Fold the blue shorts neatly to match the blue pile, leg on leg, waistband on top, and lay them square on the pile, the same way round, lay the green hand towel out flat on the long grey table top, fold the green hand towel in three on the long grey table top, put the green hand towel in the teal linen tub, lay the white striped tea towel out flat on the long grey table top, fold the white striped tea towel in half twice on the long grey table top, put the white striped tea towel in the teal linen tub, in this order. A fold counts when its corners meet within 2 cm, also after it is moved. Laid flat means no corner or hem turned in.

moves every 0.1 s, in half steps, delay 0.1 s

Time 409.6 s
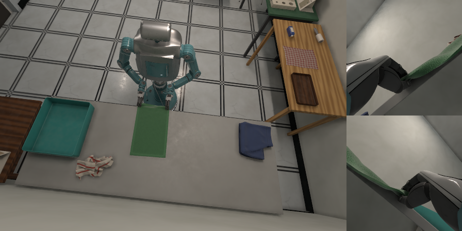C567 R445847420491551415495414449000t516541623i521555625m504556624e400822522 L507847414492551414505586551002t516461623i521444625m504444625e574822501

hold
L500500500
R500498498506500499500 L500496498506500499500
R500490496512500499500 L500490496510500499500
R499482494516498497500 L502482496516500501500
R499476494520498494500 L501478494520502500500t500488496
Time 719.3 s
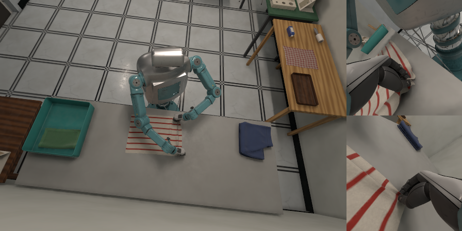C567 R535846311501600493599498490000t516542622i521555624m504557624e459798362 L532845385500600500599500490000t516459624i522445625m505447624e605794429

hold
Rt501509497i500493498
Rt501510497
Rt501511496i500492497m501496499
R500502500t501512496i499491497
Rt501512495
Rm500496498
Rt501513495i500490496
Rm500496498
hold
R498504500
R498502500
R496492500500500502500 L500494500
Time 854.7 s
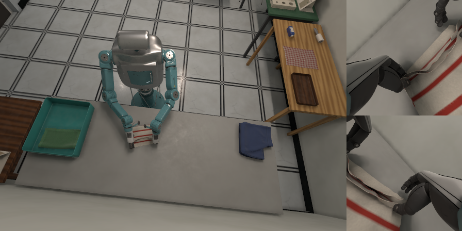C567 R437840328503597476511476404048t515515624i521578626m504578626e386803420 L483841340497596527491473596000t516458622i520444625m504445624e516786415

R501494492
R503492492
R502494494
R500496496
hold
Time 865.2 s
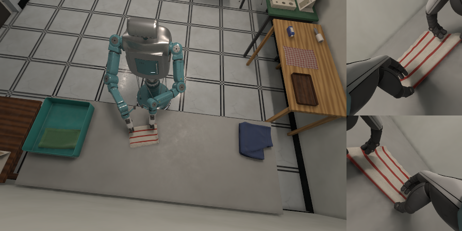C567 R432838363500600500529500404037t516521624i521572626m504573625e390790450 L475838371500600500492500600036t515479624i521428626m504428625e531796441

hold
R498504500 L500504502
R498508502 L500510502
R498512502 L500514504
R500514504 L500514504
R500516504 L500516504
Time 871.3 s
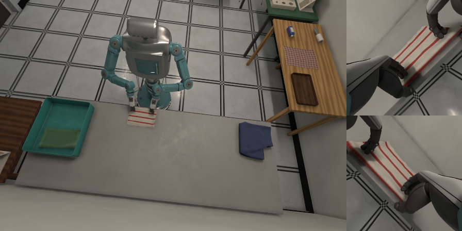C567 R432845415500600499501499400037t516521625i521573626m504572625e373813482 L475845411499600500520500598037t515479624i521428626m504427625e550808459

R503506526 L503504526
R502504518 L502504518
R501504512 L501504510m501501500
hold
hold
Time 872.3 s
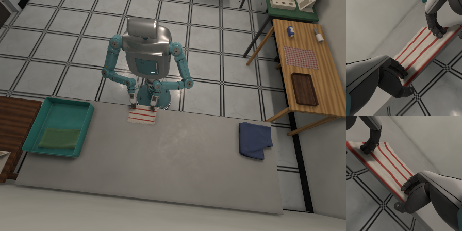C567 R432845422499600496500496400037t516521625i521572626m504572625e372814486 L476845418500600495521505598036t515479624i521428625m504428625e552810462

R499512510470500503500m500499500 L501510506472500503500t500496499i500501500m500501500
R499512510470500503500 L501512506470500503500t500499500
R501512508472500503500i500499500m501498500 L500512504470500503500m499500500
R501512506470500503500t499501500i500498500 L501512506470500503500
R501512506470500503500t500504499i500497499m500499500e493504531 L500512504470500503500m500501500e508506523
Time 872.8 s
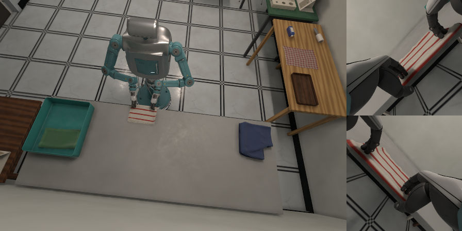C567 R433847423497595468500468405036t516522625i521572626m504572625e369817495 L476847418497595468520532593034t515477624i521429625m504429625e555813470

R501512508470500503500t500501500i500499500m500498500e495504529 L500510504470500503500i500499500m500500501
R501512506470500503500t500503500i500497500m500499500 L500510502470500503500t500496499i500502500m500501500
R501510506472500503500t500506499i500495499m500498500 L500510502470500503500t500499500i500501500m500501500
R500510504476500502500t500499500i500499500m500499500 L500510502476500502500t500497500
R500508504482500502500i500501500m500499500 L500506502482502502500t500501500
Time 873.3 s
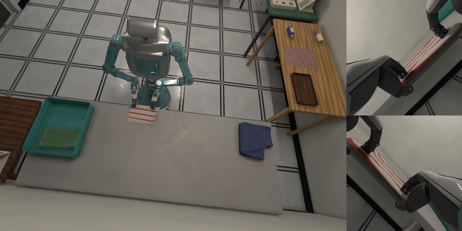C567 R433848423494583444502444417028t515527624i521569625m504571625e369818503 L476848418494583444518556581032t515476624i521429625m504429625e556815476

hold
R500504500498498500500 Lm500501500
Li500501500
R500502500500500500500m500498500
Lm500501500
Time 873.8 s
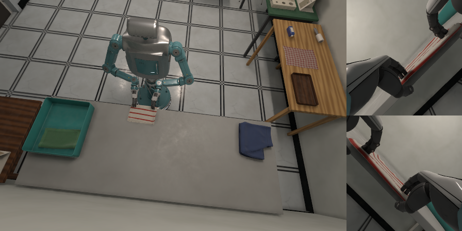C567 R433849423494579439502439421033t515523624i521571625m504571625e369819505 L476849418493579439519561577032t515476624i521429625m504429625e556815478

Rt500502500i500497500m500497500 Lt500498500i500503500m500503499
R500502498t500504499m500498499 L500502498i500502500m500502500
R500500496t500502500m500497500 L500500496t500493499i500505499m500503499
R502500496t500501500m500499500 L500500496t500498500i500504500m500504500
R502500496t500506499i500495499m500497499 L500498496t500497500i500503500m500502500
R500498496t500503500i500495500m500495500 L498498496t500501501i500501500
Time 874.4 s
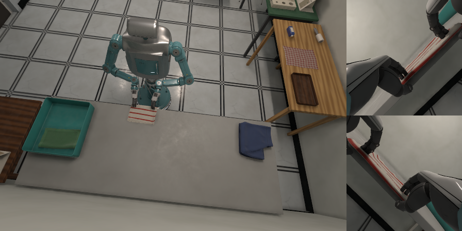C567 R433849423494579439502439421029t515525624i521569626m504569625e369819505 L476848418493579439519561577025t515472624i521432625m504432625e556815477

R500498496t500503500i500495500 L500498496t500498501i500505500m500505500
R500498496t500501501i500495500m500496500 L500498496t500497500
R500498496t500502501i500495500m500494500 L500496496t500495500m500505500
R500496496t500503501m500495500 L498496496t500498500i500501500m500501500
R500496498t500502499i500497499m500499499 L500496498t500492498i500505499m500503499
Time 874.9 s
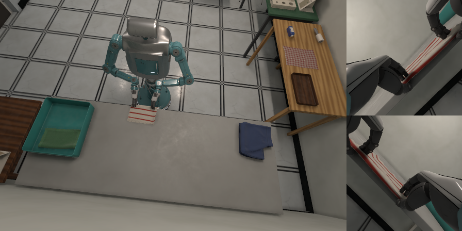C567 R433848422494579439502439421019t516530624i521564626m504564626e369819504 L476848417493579439519561577018t515469624i521436625m504436626e556815477

R500494498t500510497i500492497m500496498 L500494498t501486495i499510497m500505498
R502492498t501516495i499488496m500494498 L500492498t501483494i499512496m500507497
R502492498t501518494i499487496m500493498 L498492498
R500492498 L498494498
L500496500
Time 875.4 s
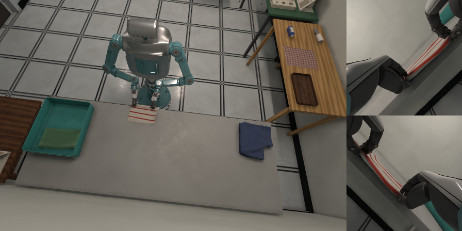C567 R433846422494579439502439420003t517540622i521556624m504558624e369819504 L475846416494579439519561577002t517459621i520442624m504441624e556815476

R500498498 L500496500
Ri500491497m501497499 Li500508497
R500500500 Lt500492497m501504499
hold
Rt500511496i499490497m500497499
Lt500491497i500509497
Rm500496499
R500500500t500512496i499490496 L500500500
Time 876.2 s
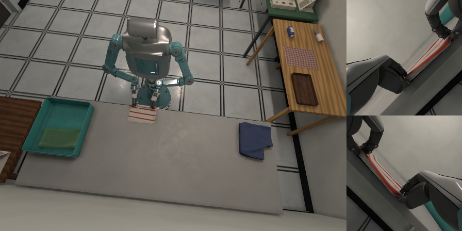C567 R433845421494579439502439420001t517540622i521556625m504557624e369819504 L475845416493579439519561577001t517458621i521442624m505442624e556815476

R500492498502500500500t500513496 L500492498
R500482496504500500500i500489496 L500482498502498500500
R499470492506500499500m500496498 L501470494506498499500m500504499
R499462490506498499500t500513495e494492477 L499462492508500499500e500490480
R499454486508498499500m500495498e495490470 L499456488508500499500e499488474
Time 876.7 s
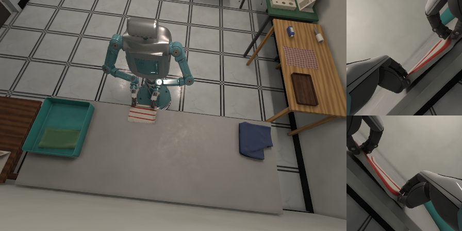C567 R433842421494581441502441419001t517540623i521555625m504556624e369818502 L475842416494580441518559579001t517458622i521442624m505442624e556815475

R496452482508500501500e499492468 L499454486510498499500t500490497m500504498e495490474
R498452480510500499500 L498452484510498499500i499509497e493490473
R500452478510500499500t500514495 L498452482510500499500
R498452476510500499500 L498452476510500499500i499510497m500505498
R497454474510500499500i499488496 L497454474510500499500t500490496
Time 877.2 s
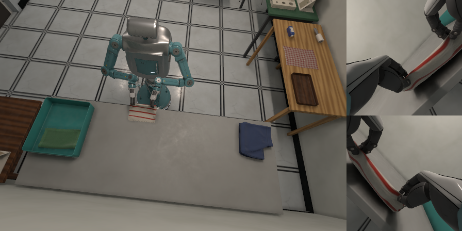C567 R432828416495586449502449414001t517540623i522555625m504556625e369816494 L475828412495586449518551584001t517458622i521442625m504442624e555812468

R497456472510500499500 L497456472508500499500
R497456470508500499500 L497456470508500499500t500489496i499511496m500505498
R497456470508500499500t500515494i498488495m500495498 L497456470510500499500
R497458470508500499500 L497456470510500499500
R497460470508500499500e511478453 L497458468508500499500e486476461
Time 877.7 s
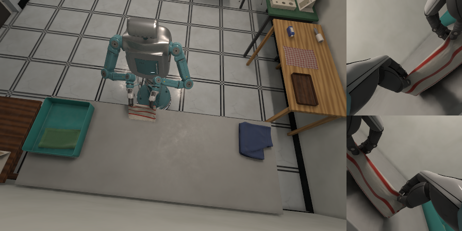C567 R432817408496590456502456410000t517540623i521555625m504555625e372813483 L474817404496590456519544588000t517458622i520443625m504443624e550808459

R497460468508500499500 L497460466508500499500t500488495m500505498
R496460464508500499500 L496460464508500499500
R496462464508500499500 L496462464508500499500
R496462464508500499500 L496462464506500499500
R496460464506500499500 L499462466506500499500
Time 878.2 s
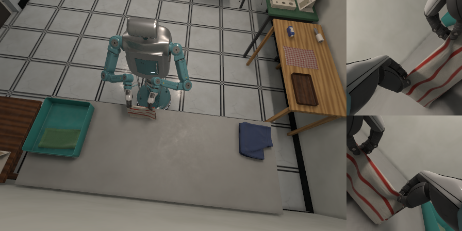C567 R431807400497593463502463407000t517540623i520555625m504555625e375807471 L473806395497593463519537591000t517458622i520443625m504443624e546802450

R497458468504500500500 L499458470
R497456474 L497454472
R498454478 L498454476
R498454478 L498454480e487470473
R498452480 L498454482e490468475
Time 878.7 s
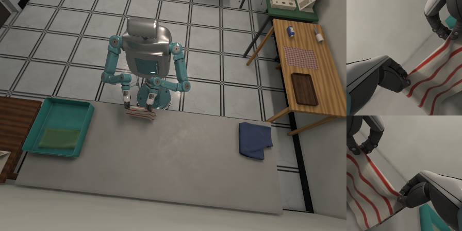C567 R430797393497594466502466406000t517540623i520555625m504555625e379801462 L473796389497594465520535592000t517458622i520443625m504443624e541796443

R498452482 L498450482
R498450484 L498450484
R499452486 L499452486
R499454488 L499454488
R499458492 L499458490
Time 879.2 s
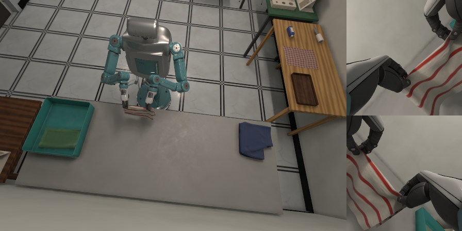C567 R430783388497594466502466406000t517540623i520555625m504555625e382794455 L472783384497594465520535592000t517458622i520443625m504443624e538788437

R500466496 L499466494
R500476498 L502476498
R500486498 L500486498
hold
L500500500
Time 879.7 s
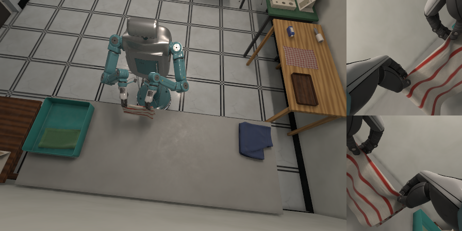C567 R430776387497594466502466406000t517540623i520555625m504555625e383789451 L472776383497594465520535592000t517458622i520443625m504443624e536783434

hold
hold
hold
L500500500502500500500
hold
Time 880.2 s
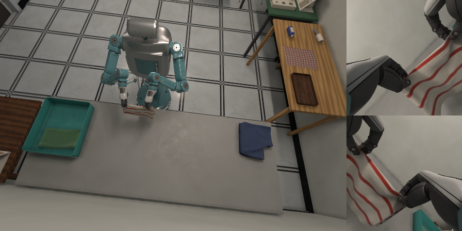C567 R430776387497594466502466406000t517540623i520555625m504555625e383789451 L472776383497594465520535592000t517458622i520443625m504443624e536783434

hold
hold
hold
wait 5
R500498500 L500498500
R500484502e510490503 L500484502e487500507
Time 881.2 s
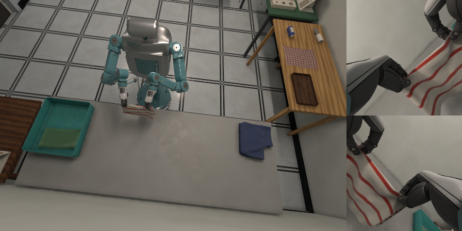C567 R430776387497594466502466406000t517540623i520555625m504555625e383789451 L472776383497594466520534592000t517458622i520443625m504443624e535783434

R500466502e523480510 L500466502498500500500e475492516
R500452502e529470513 L500452502e470482521
R500448502e531466513 L500448502e470474519
R500452500e529466511 L500452500e470472517
R500462498e527470513 L500460498e472476519
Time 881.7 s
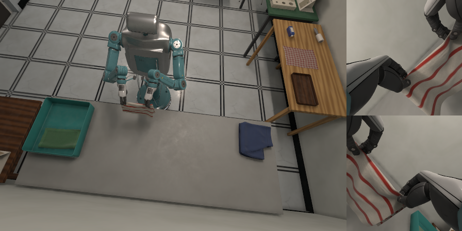C567 R430766387497594466502466406000t517540623i520555625m504555625e389783453 L472766383497594465520535592000t517458622i520443625m504443624e530780437

R500476498e524480518 L500476498e476486522
Re519494514 L500492498e480498518
Le489504509
R500502498
hold
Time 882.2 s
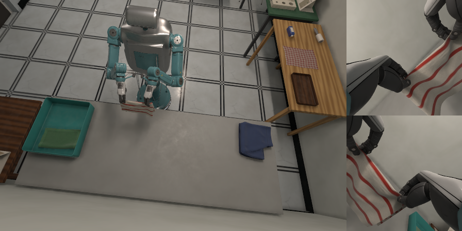C567 R430761387497594466502466406000t517540623i520555625m504555625e394779456 L472761383497594465520535592000t517458622i520443625m504443624e524777442

hold
hold
B500498500
B502494500
B504487500
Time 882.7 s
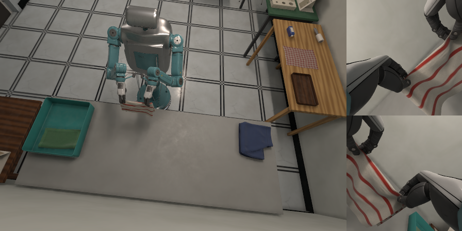C567 R430761387497594466502466406000t517540623i520555625m504555625e394779456 L472761383497594465520535592000t517458622i520443625m504443624e524777442

L498500498502500500500 B506480500
B507473500
B509467500
B511462501
L498500500 B513456501
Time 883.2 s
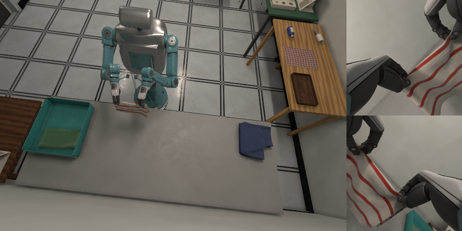C567 R418761385497594466502466406000t517540623i520555625m504555625e382779454 L460761381497594466520534592000t517458622i520443625m504443624e512777440

B514451500
B515446500
B516442501
B517438501
B518435500
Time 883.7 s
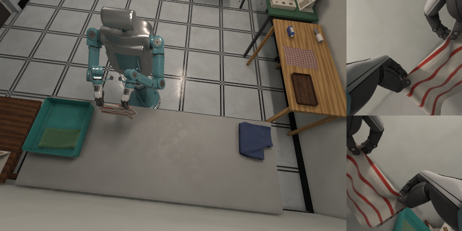C567 R393761380497594466502466406000t517540623i520555625m504555625e354779449 L435761376497594466520534592000t517458622i520443625m504443624e484777435

B519433500
B519432501
B519431501
B519431501
B520431500
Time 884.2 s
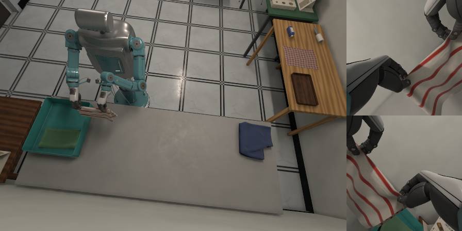C567 R356761374497594466502466406000t517540623i520555625m504555625e316779442 L399761370497594466519534592000t517458622i520443625m504443624e447777429

B519432500
B519434501
B518436501
B517439500
B516443500
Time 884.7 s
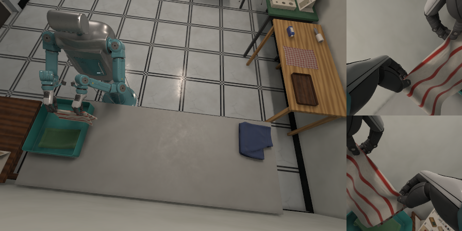C567 R315761366497594466502466406000t517540623i520555625m504555625e279779435 L358761363497594466519534592000t517458622i520443625m504443624e409777422

B515447501
B513452501
B512457500
B510463500
B509469500
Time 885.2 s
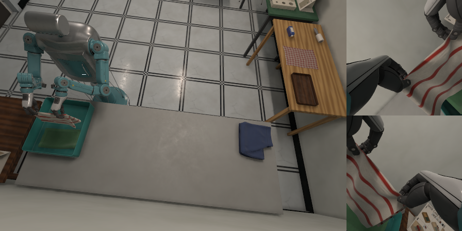C567 R287761361497594466502466406000t517540623i520555625m504555625e251779430 L329761357497594466519534592000t517458622i520443625m504443624e381777417

B507475500
B505482500
B503489500
B501495500
hold
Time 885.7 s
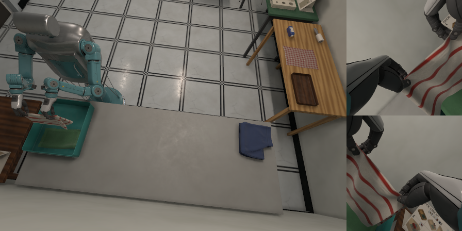C567 R274761359497594466502466406000t517540623i520555625m504555625e238779428 L317761355497594466519534592000t517458622i520443625m504443624e368777415

hold
hold
hold
hold
hold
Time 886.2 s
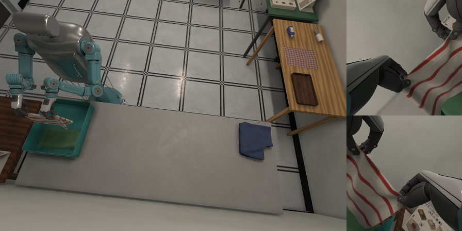C567 R274761359497594466502466406000t517540623i520555625m504555625e238779428 L316761355497594466519534592000t517458622i520443625m504443624e368777415

hold
hold
hold
hold
hold
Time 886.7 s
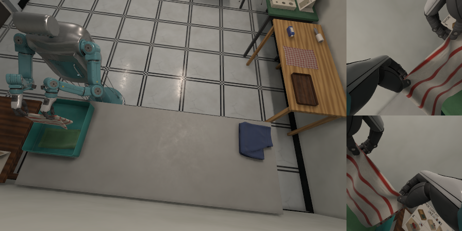C567 R274761359497594466502466406000t517540623i520555625m504555625e238779428 L316761355497594466519534592000t517458622i520443625m504443624e368777415

hold
hold
hold
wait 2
R500506496504500500500 L500504496504500500500
R499512490508500499500e491490495 L499510490508500499500e507490493
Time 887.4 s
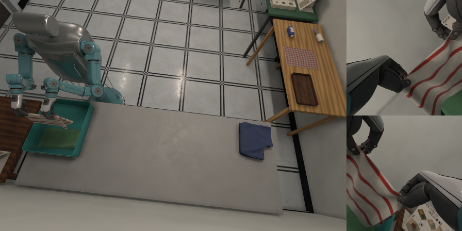C567 R274761359497594466502466406000t517540623i520555625m504555625e238779428 L316761355497594466519534592000t517458622i520443625m504443624e368777415

R497516486512500499500e487484491 L499518484512500499500e511484491
R496520482514500499500e487482491 L498522482514500499500e509482489
R496526480516502499500e485480491 L496526480516500499500e509480489
R496528480518502498500m501495498e483476489 L498526478518502498500e511476487
R496530480518500498500e483474489 L498530478518502498500e511474487
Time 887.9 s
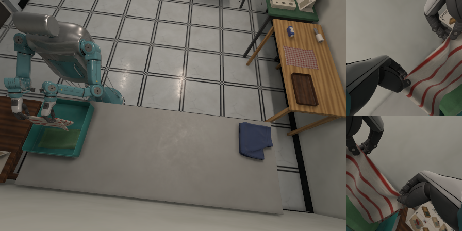C567 R274765356498597475502475403000t517539623i520555625m504555624e235775426 L316765352498597475519525595000t517458622i520443625m504443624e370773412

R494530480518500498500e483474489 L498530480518500500500e511474487
R494532482520500498500e485474489 L498532482518500500500e509474487
R496532482520500498500e489474489 L500532482520500498500e505474490
R497534484518500498500e491476491 L499532484520500498500e497480490
R497534488518500498500e491476491 L499534486518500498500e495482492
